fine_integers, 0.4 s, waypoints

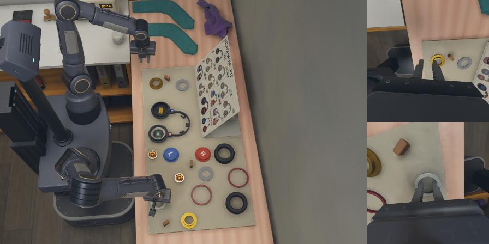R 386 -326 28, 0 0 -100, -99 16 0, 22. L 363 330 143, 0 0 -100, 99 -14 0, 23. Base. Camera 441 -787 1706, 4 44 -90, 100 -8 1
38573,-32561,2799,20298,-23948,-34,2248,36253,32980,14301,23726,20580,36,2286,0,0,0

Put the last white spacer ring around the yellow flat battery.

38612,-32301,3207,20315,-23959,4,2992,36251,32983,14302,23722,20578,34,2286,6,1,4
